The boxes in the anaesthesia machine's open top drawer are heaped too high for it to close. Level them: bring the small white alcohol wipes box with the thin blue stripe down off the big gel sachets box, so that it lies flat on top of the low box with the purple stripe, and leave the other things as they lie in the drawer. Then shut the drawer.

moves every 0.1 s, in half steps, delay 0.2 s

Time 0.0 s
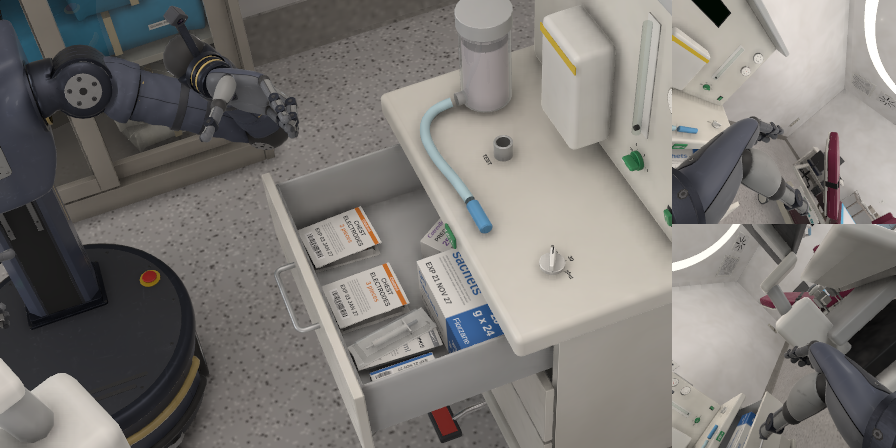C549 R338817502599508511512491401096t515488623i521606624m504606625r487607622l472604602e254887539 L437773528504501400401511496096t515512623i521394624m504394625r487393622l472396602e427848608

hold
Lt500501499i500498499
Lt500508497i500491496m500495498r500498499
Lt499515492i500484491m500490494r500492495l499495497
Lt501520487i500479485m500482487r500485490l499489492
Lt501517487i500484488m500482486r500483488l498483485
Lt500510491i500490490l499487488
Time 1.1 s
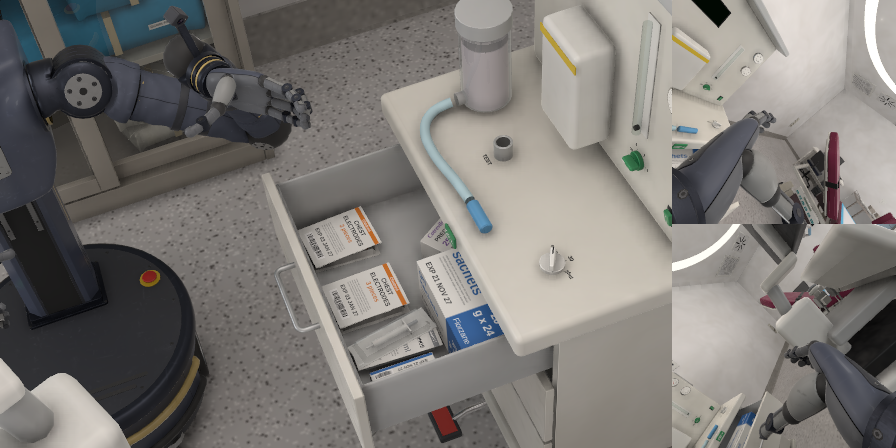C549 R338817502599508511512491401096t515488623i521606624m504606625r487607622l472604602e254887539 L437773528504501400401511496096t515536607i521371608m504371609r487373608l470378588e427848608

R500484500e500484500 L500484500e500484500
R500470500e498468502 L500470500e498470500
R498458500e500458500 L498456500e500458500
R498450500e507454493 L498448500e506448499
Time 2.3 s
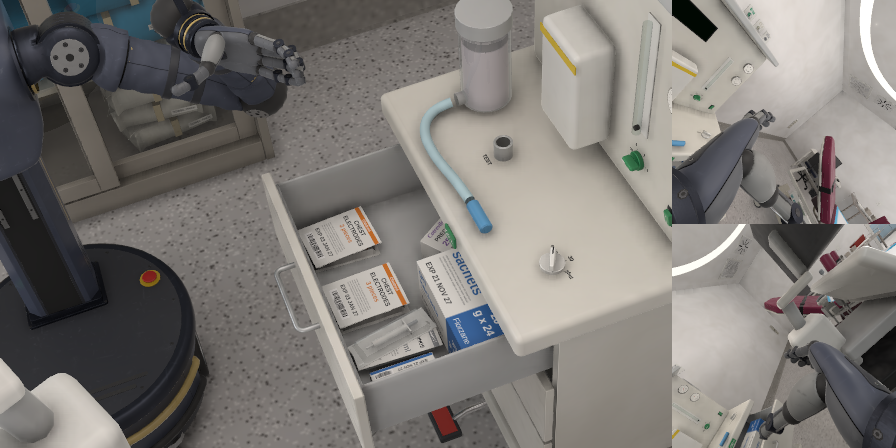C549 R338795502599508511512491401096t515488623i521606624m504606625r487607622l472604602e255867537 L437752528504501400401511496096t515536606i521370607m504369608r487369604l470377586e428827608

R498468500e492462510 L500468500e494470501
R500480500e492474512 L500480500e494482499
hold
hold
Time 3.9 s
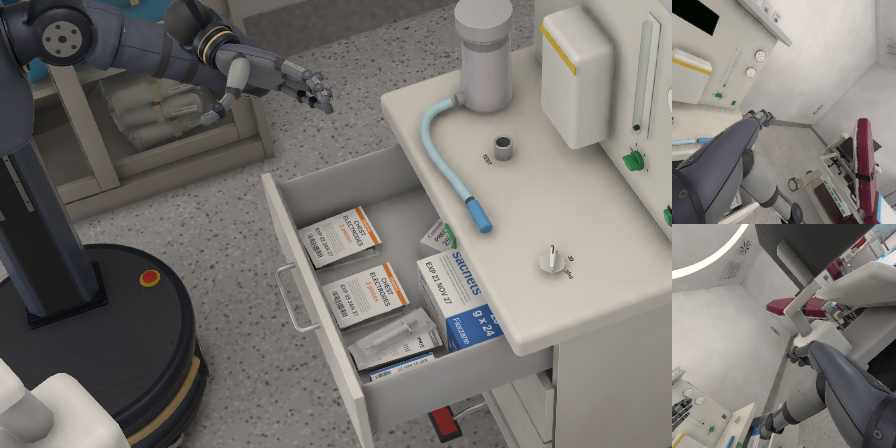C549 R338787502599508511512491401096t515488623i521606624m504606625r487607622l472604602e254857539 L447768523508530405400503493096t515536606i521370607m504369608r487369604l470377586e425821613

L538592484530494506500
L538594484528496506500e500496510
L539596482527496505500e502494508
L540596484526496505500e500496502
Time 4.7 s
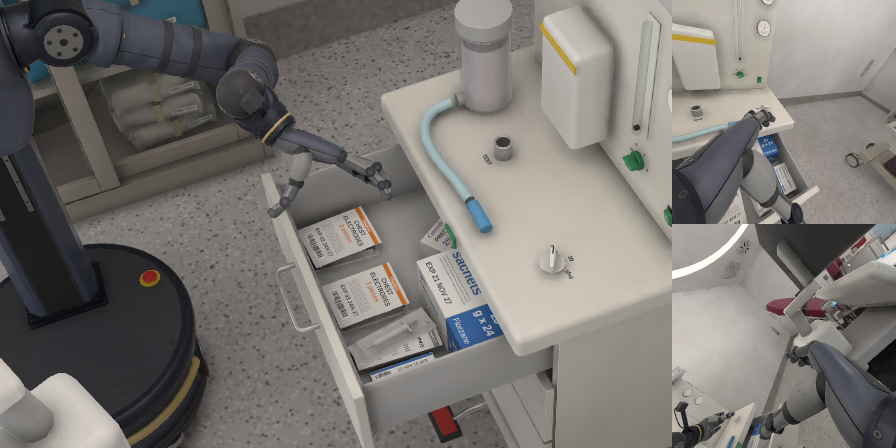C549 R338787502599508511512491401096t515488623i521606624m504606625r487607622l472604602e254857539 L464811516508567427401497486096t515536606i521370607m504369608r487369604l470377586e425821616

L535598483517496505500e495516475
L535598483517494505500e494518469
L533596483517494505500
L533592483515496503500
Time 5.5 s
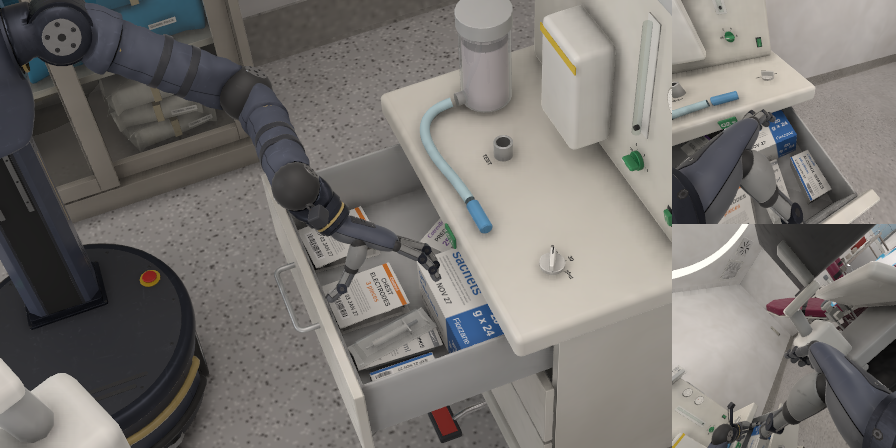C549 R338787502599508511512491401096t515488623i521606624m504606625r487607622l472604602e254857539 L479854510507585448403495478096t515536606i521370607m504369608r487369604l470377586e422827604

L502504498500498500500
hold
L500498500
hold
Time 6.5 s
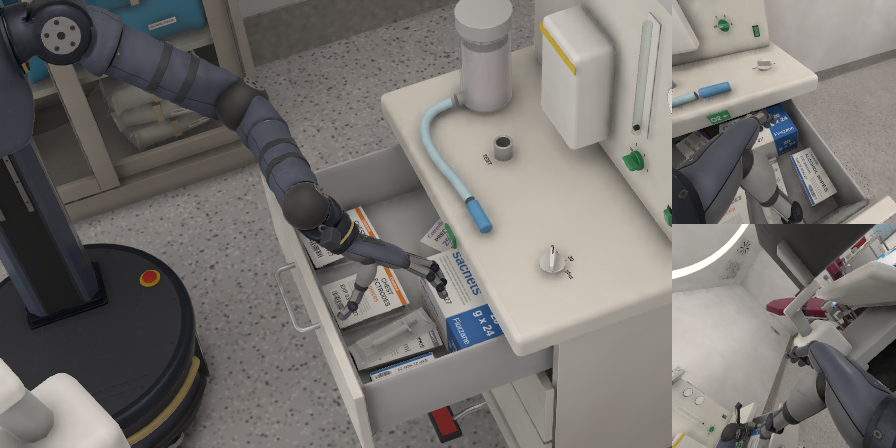C549 R338787502599508511512491401096t515488623i521606624m504606625r487607622l472604602e254857539 L481860508507586450403495477096t515532610i521376612m504374613r487374609l472382592e421829600

Lt500503498i500502502m500503502
Lt500502498i500502502m500504503
Lt500501500i500501502m500503503
Lt500496502i500502501m500501500
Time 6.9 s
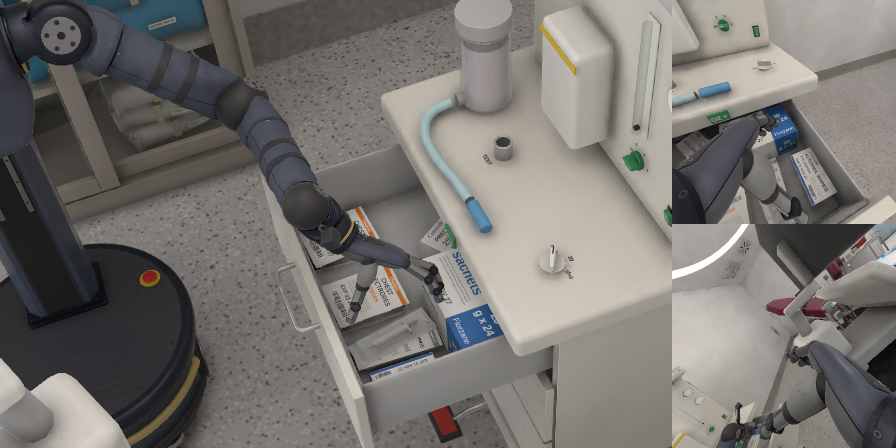C549 R338787502599508511512491401096t515488623i521606624m504606625r487607622l472604602e254857539 L481860508507586450403495477096t515523617i521382616m504380616r487381614l472385594e421829600

Lt500487506i500509504m500504502
L500504500t500498501i500502501m500500501
L500522492t500503499i500498499m500499500
L501544484
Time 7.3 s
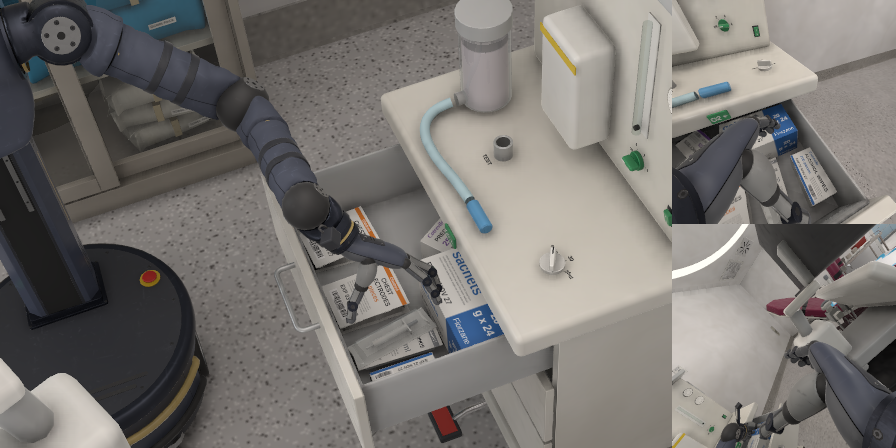C549 R338787502599508511512491401096t515488623i521606624m504606625r487607622l472604602e254857539 L481860508507586450403495477096t515520618i521386618m504383618r487382615l472385594e421829600

L503564475
L504576471e482516463
L502580471500500500500
L503574473
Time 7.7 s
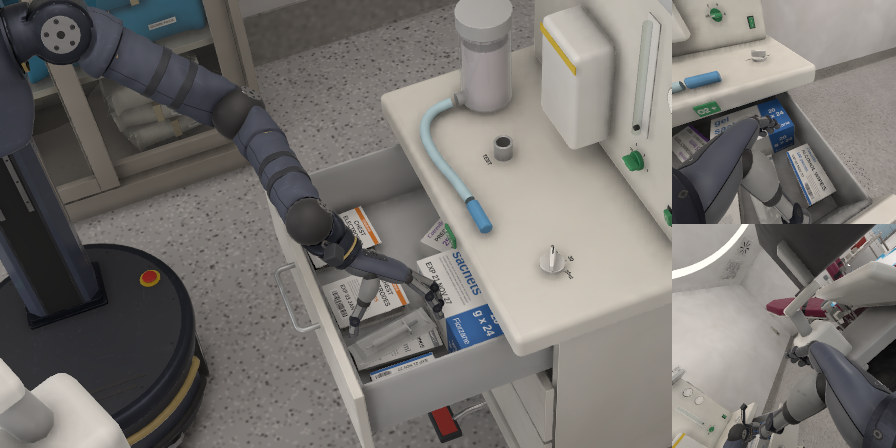C549 R338787502599508511512491401096t515488623i521606624m504606625r487607622l472604602e254857539 L482869505507586450403495477096t515523617i521384618m504383618r487382615l472385594e418832596

L501562477
L502550481
L503538487
L502530491
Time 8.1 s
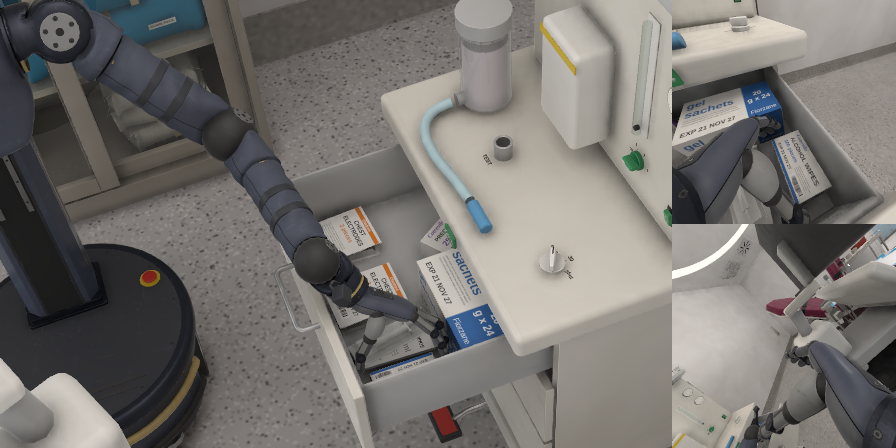C549 R338787502599508511512491401096t515488623i521606624m504606625r487607622l472604602e254857539 L482885499507586450403494477096t515523617i521384617m504382618r487382615l472385594e414834587

L501516494
hold
hold
hold
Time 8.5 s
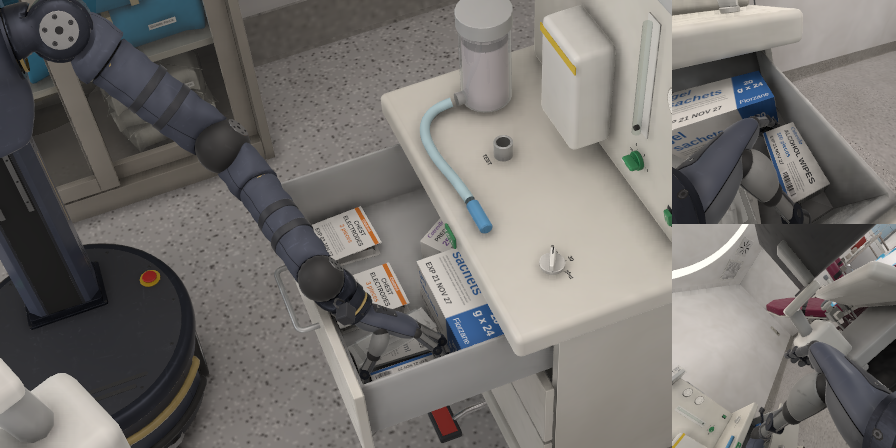C549 R338787502599508511512491401096t515488623i521606624m504606625r487607622l472604602e254857539 L483891497507586450403495477096t515523617i521384617m504382618r487382615l472385594e412835582

Lt500495503i500504503m500505503r500506503l500505504
hold
Li500505503m500504503r500505503l500505504
Li500506503m500504503r500504503l500504503
Lt500503498i500501500m500504503l500505503
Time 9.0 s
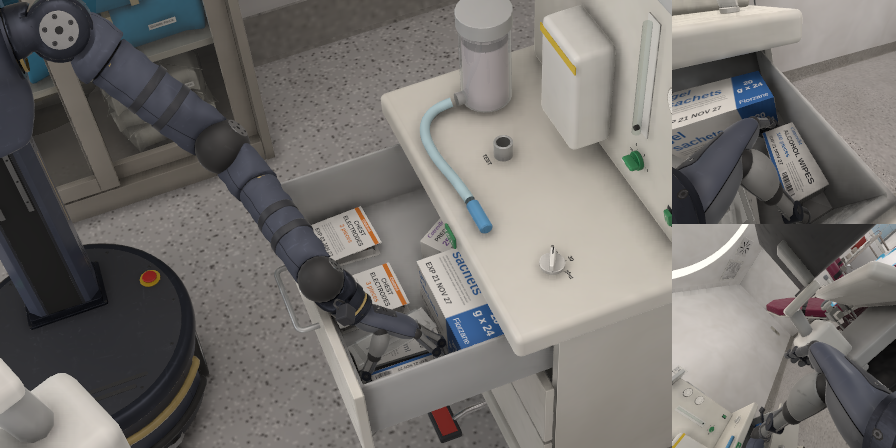C549 R338787502599508511512491401096t515488623i521606624m504606625r487607622l472604602e254857539 L483891497507586450403495477096t515520619i521386620m504386621r487386617l472389598e412835582

Lm500505503r500505503l500507504
Lm500506502r500505502
Li500499500m500506501r500506501l500501501
Lt500496501i500500501m500502500r500502500
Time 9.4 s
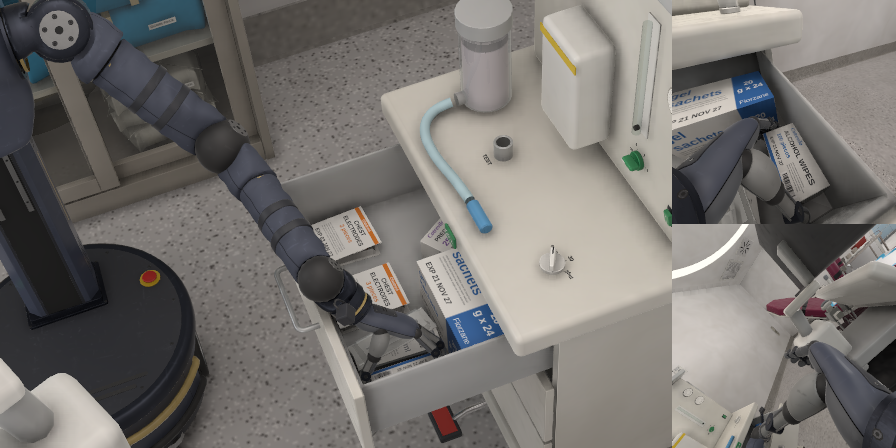C549 R338787502599508511512491401096t515488623i521606624m504606625r487607622l472604602e254857539 L483891497507586450403495477096t515521618i521388620m504391624r488391620l472396602e412835582

Lt500487505i500505502m500503501
Lt500478506i500511503m500505501
Lt500478506i500511503m500509501r500501501
Lt499480504i500511503m500514501r500508502
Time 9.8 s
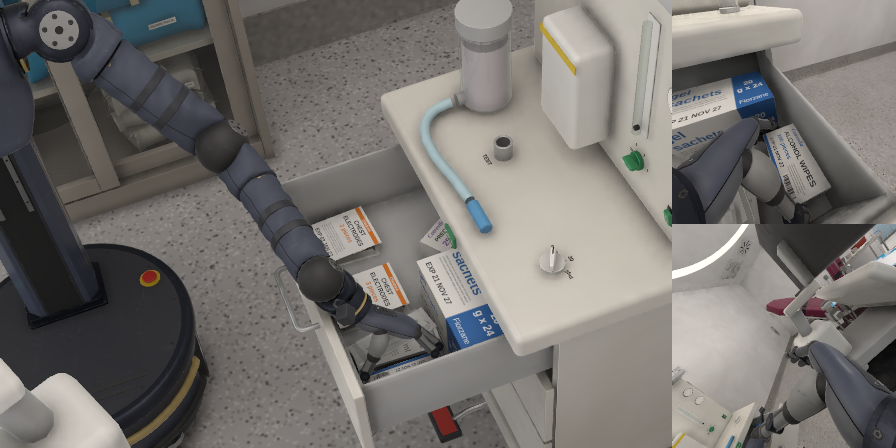C549 R338787502599508511512491401096t515488623i521606624m504606625r487607622l472604602e254857539 L483891497507586450403495477096t515519619i521389621m504394625r488395621l472397603e412835582

Lt498482503i500512504l500501501
Lr500507502
Lt497482503
hold
L499490504
L500470508t496483503i500512504m501514501r501506501
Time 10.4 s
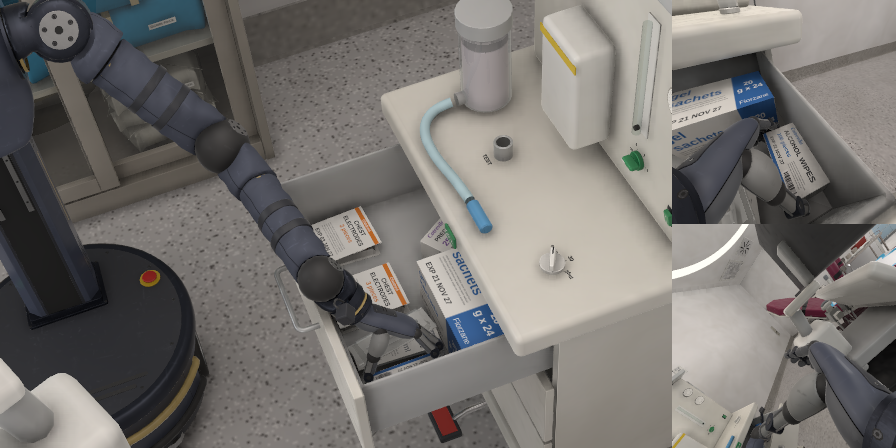C549 R338787502599508511512491401096t515488623i521606624m504606625r487607622l472604602e254857539 L483891497507586450403495477096t517513621i521391622m504394625r487395622l472398604e412835582

L499444516
L496426529500498500500
L496418538497490496500e522488555
L500418541493478493500
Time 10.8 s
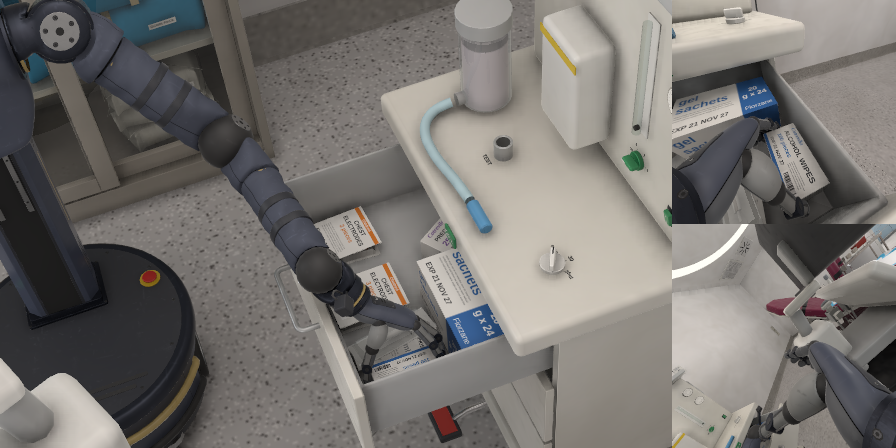C549 R338787502599508511512491401096t515488623i521606624m504606625r487607622l472604602e254857539 L483885499507586450403495477096t515514621i521391622m504394625r488395622l472398604e414835587

L499428545492468491500
L493442553493464493500
L485458558493464493500t498484503i499512503r500507502
L480472563493464493500
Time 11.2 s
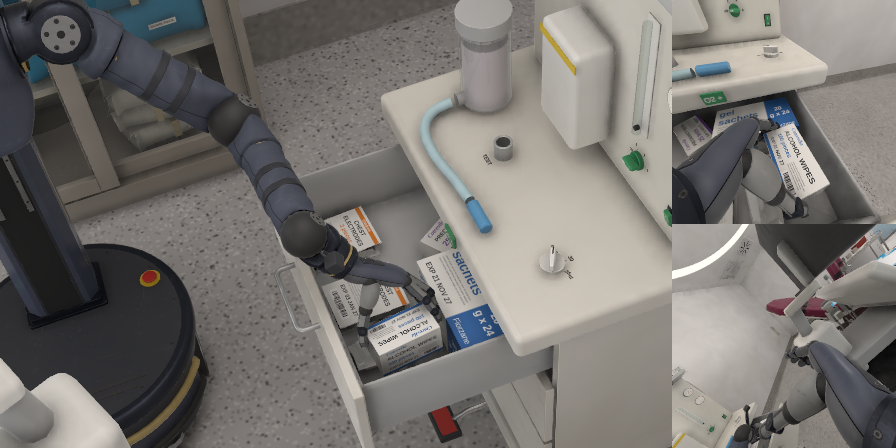C549 R338787502599508511512491401096t515488623i521606624m504606625r487607622l472604602e254857539 L483868508519584449407498463096t515514621i521391622m504394625r488395622l472398604e416834596

L475486568494462493500e487516535
L472496571494462493500e485516536
L472504573494462493500
L472512573495462495500
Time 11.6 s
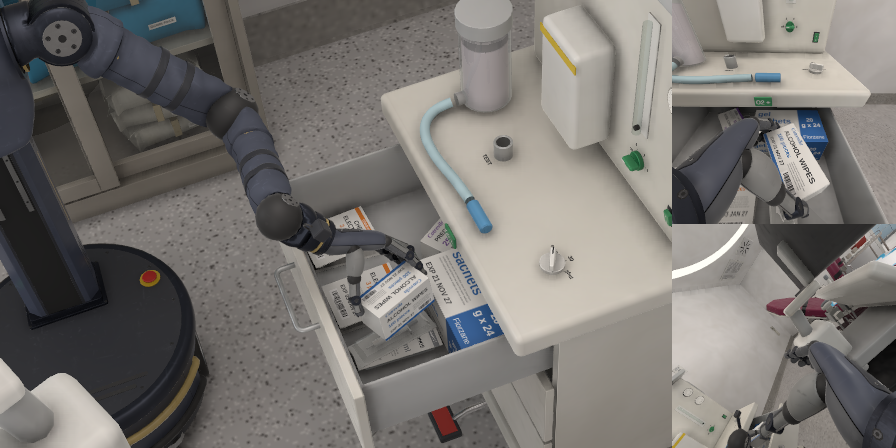C549 R338787502599508511512491401096t515488623i521606624m504606625r487607622l472604602e254857539 L479862521536580452421499439096t515514621i521392622m504394625r487395622l472398604e414837604

L472518573497462495500
L476520572497462495500e476518521
L482522569497462495500
L487524566499462494500t497485502m500514501r501506501
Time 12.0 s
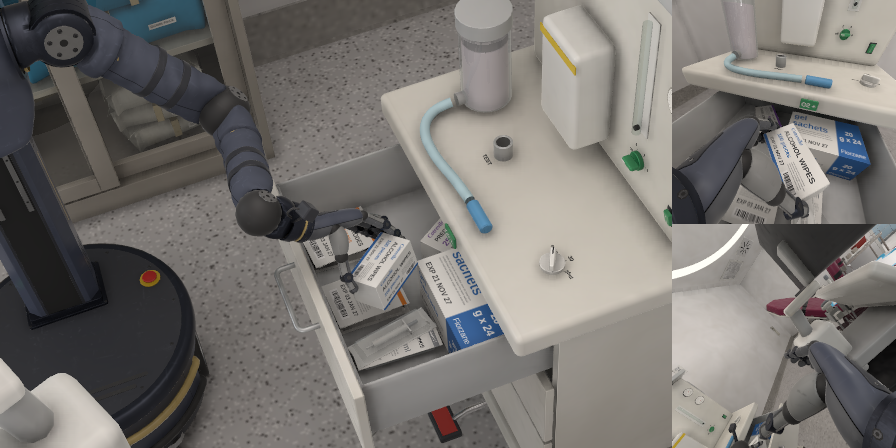C549 R338787502599508511512491401096t515488623i521606624m504606625r487607622l472604602e254857539 L474864537552576461440500420096t515514621i521392622m504394625r487395622l472398604e409841610

L495524562499462494500e460532494
L502522557499460494500e448538478
L509522551499460496500e450536463
L520518545499462494500e458528454
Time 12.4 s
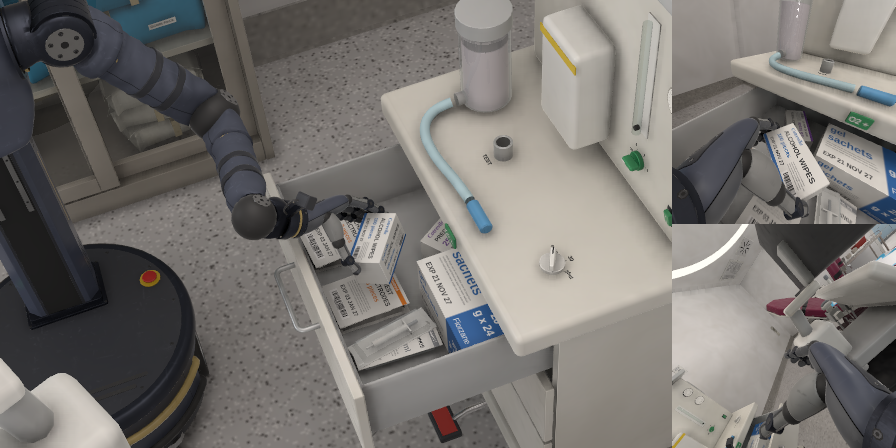C549 R338787502599508511512491401096t515488623i521606624m504606625r487607622l472604602e254857539 L471868552564573476465500406096t515513621i521392622m504394625r488395622l472398604e402846613

L529514539499462494500m501515502r501507502e470520443
L539510533499462494500e483508430
L550504524499464494500e497496419
L559500516499464494500e514482411
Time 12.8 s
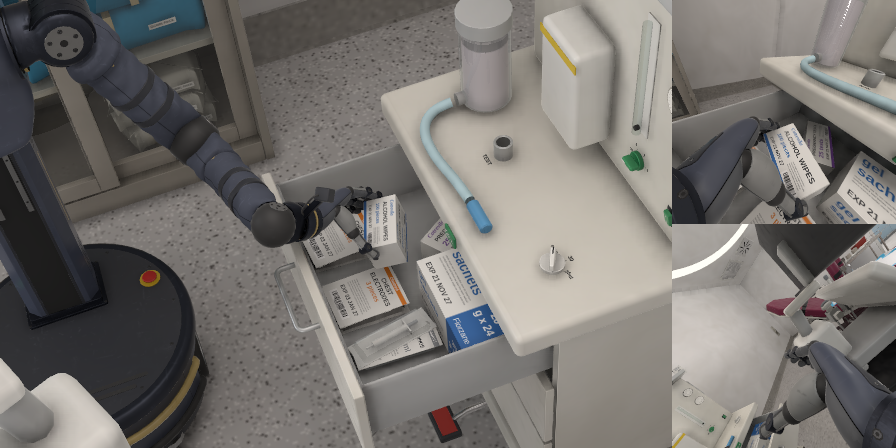C549 R338787502599508511512491401096t515488623i521606624m504606625r487607622l472604602e254857539 L475872563571571495493500400096t515513621i521392622m504394625r488395622l472398604e393852603

L557496509501470494500e522472418
L546494503501478496500e524470438
L529494500499488496500
L513494501500494498500
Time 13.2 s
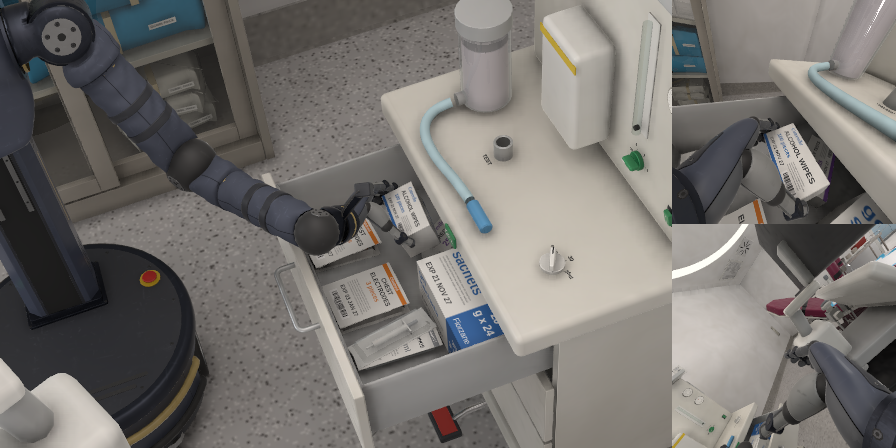C549 R338787502599508511512491401096t515488623i521606624m504606625r487607622l472604602e254857539 L487873568572568514519499402096t515513621i521392622m504394626r488395622l472398604e395849586

Lt498486503
L500498500
hold
hold
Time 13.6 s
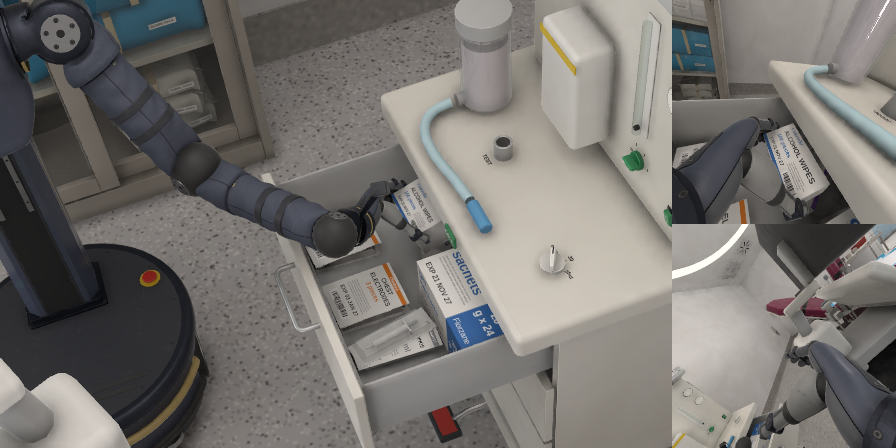C549 R338787502599508511512491401096t515488623i521606624m504606625r487607622l472604602e254857539 L491872569572567518525499403096t515514621i521393622m504395626r488395622l472398604e398846581

L517504503501496496500t499487503i500509503m500510501r500505501
L534510505502492491500t499489503i500507503m500509501
L540516504504490489500t500491502i500506502r500504501
L536518505504490491500t499492502i500505502m501510501r500503501
L526516505t499493502m501509501
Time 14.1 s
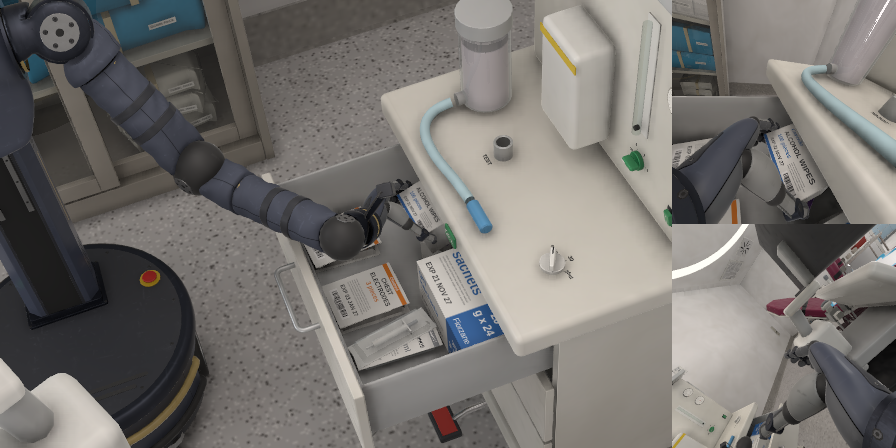C549 R338787502599508511512491401096t515488623i521606624m504606625r487607622l472604602e254857539 L495873569573565521528499404096t515515621i521392622m504395626r487396622l472398604e401844579

L518512507i500505501
L513508505t498494501r501503500
L513504505m500508500
L513506505i499503501
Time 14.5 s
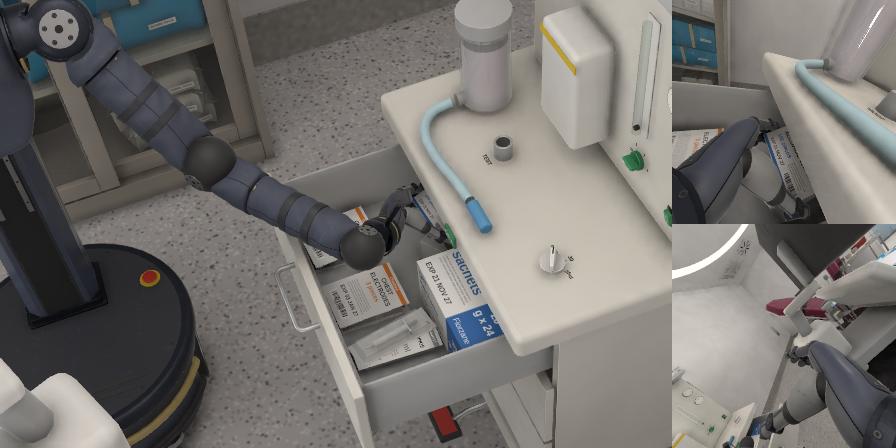C549 R338787502599508511512491401096t515488623i521606624m504606625r487607622l472604602e254857539 L501877571575561525532500405096t516516621i521391622m504394626r487395622l472398604e407837575

L514506507500500500500r500504501
L514508507
L513508505t496495501m502508501
L507508505
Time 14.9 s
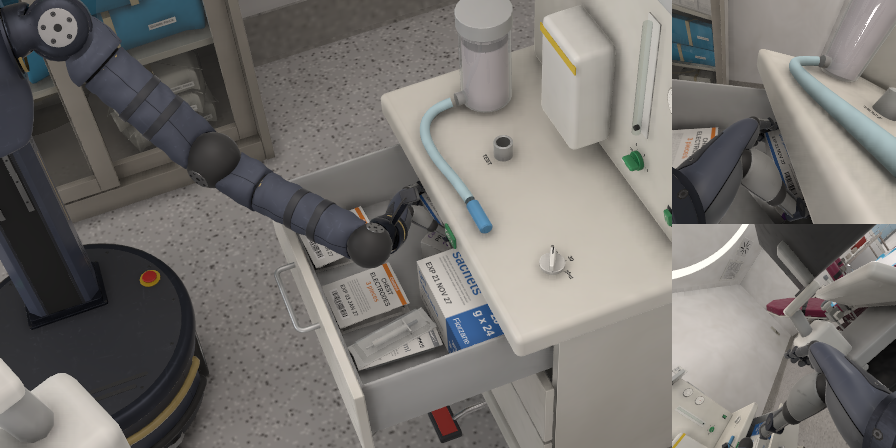C549 R338787502599508511512491401096t515488623i521606624m504606625r487607622l472604602e254857539 L504878572575561525532499405096t517515621i522392622m503394625r488395622l472398604e409835575

Lt494495501r501504501
hold
hold
Lt497497501i500501501m501504501r500502501
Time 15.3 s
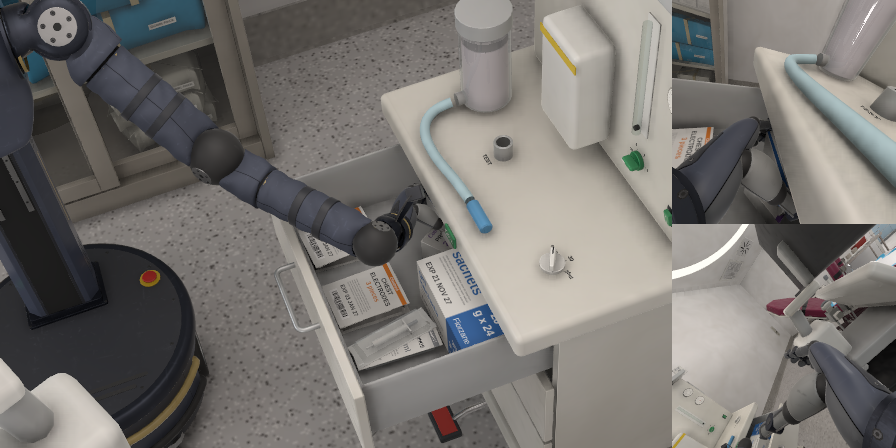C549 R338787502599508511512491401096t515488623i521606624m504606625r487607622l472604602e254857539 L505878573575561525532498405096t518515621i521392622m504394625r488395622l472398604e411833574

Lt500499500i500499500m499500500r499500500
Lt500501499i500499499m500499499r500499500l500498499
Lt499503498i499498498m500497498r500497499l500497498
Lt499504498i499497497m500496498r500496498l500496497
Lt497505498i500494496m500491495r500492495l500491494
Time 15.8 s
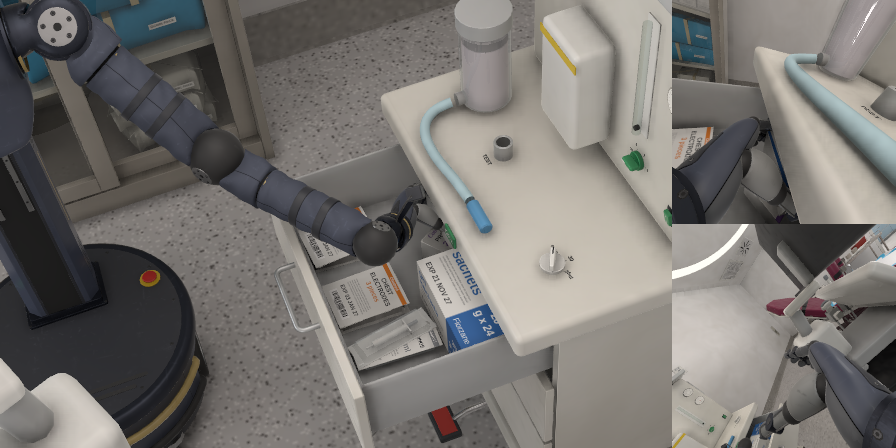C549 R338787502599508511512491401096t515488623i521606624m504606625r487607622l472604602e254857539 L506878573575561525532499405096t520517620i522390622m503393625r487394622l472397603e411833574

Lt495505497i500495498m500492495r500492495l500490493
Lt495505497r500493496
Lt495504497l500496497
Lt498501499i500499500l500498498
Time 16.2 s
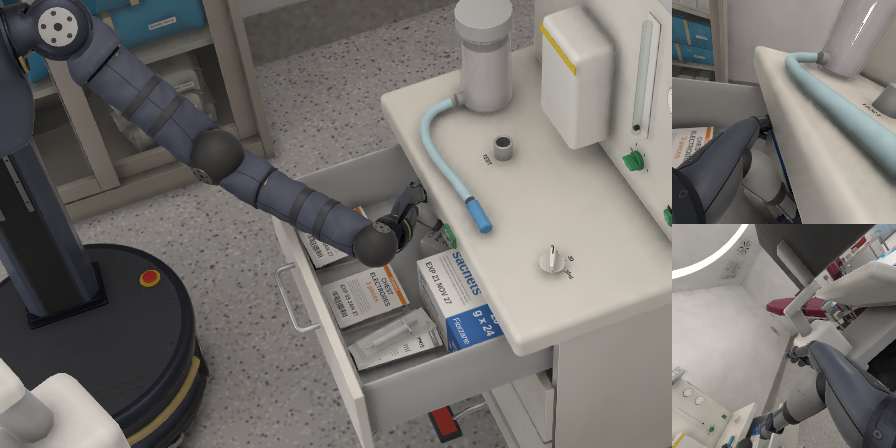C549 R338787502599508511512491401096t515488623i521606624m504606625r487607622l472604602e254857539 L505879573575561525532499405096t518523617i521385618m503385620r487386617l472390598e411833574

hold
hold
Lt501499501
L498498498t502498502
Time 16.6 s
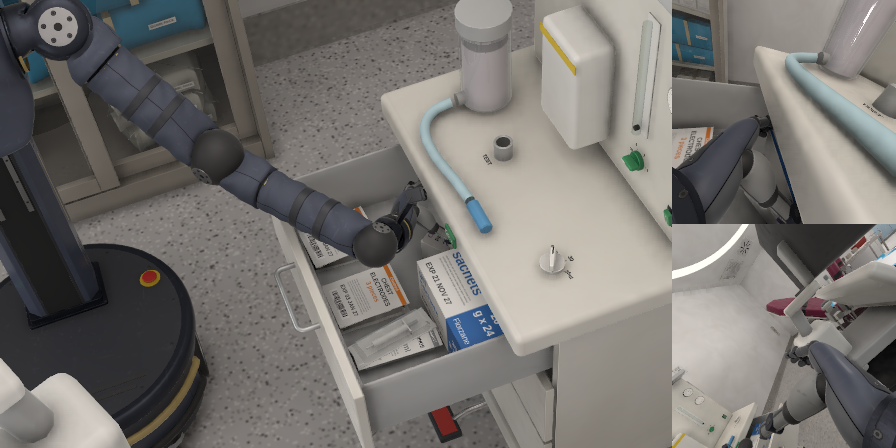C549 R338787502599508511512491401096t515488623i521606624m504606625r487607622l472604602e254857539 L505879573575561525532499405096t514526615i521383618m503383619r487383615l472388596e411833574

L482488491t501498501
L462474485500500498500
L445462481
L432456477500502498500
